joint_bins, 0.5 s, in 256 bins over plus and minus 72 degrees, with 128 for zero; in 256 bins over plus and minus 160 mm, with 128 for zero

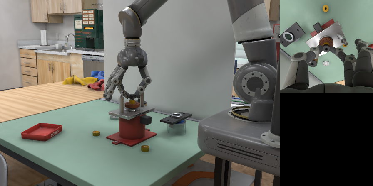R joints -14 9 -8 116 -16 64 -71, 503 50 179, 0 0 -100, 53 85 0, 18, tips 0 -22 175, 30 97 175, 0 19 177, -30 95 176. Torso joints 688. Camera -218 831 415, 64 -74 -22, -75 -66 1

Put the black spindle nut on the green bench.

130 126 130 126 126 133 105 5 128 128 128 128 128 128 128 128 128 128 128 128 128
